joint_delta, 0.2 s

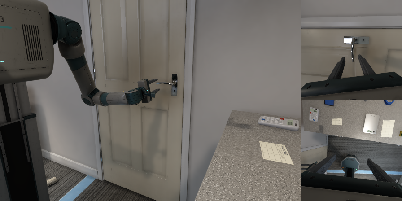R joints 121 -12 -89 22 -72 115 -141, 680 51 668, 0 0 -100, 0 -100 0, 128. L joints -19 28 8 120 -67 -96 -2, 323 675 259, 2 100 10, 17 9 -98, 54. Torso joints 809. Camera 862 -391 465, -46 85 -25, 88 48 -1

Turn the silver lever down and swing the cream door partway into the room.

R499501500502500499501500 L485536543441516526540495
